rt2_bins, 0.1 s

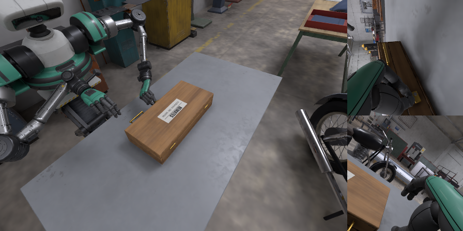R 424 -28 191, 53 1 -85, 85 0 53, 60, tips 15 9 124, 24 84 126, 6 84 125, -10 40 66, -21 39 60. L 430 205 54, 74 1 -67, 0 100 1, 0, tips 17 -36 125, 18 -45 124, 6 -43 71, -10 -40 63, -21 -39 57. Base. Camera 919 -226 681, -42 51 -75, 81 59 -5

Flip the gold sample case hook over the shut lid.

0 128 128 128 128 128 128 96 128 128 128 128 128 128 128 128 128 128 128 128 128 128 128 128 128 128 128 128 128 255 127 136 131 127 120 131 128 128 128 128 128 128 128 128 128 128 128 128
